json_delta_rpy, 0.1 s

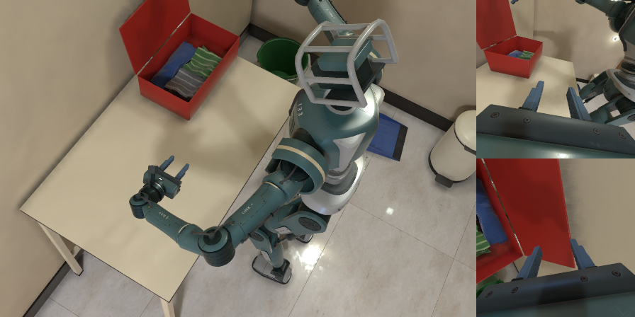R 746 -254 363, 74 1 -67, 67 1 74, 55. L 397 302 233, 1 -96 -29, -100 0 -1, 45. Base. Camera -70 940 1758, 18 -44 -88, -86 -50 7

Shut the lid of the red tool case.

{"right": {"position": {"x": 1.1, "y": -0.2, "z": 0.1}, "rotation": {"roll": -0.1, "pitch": 0.0, "yaw": 0.5}, "grip": 0.46}}
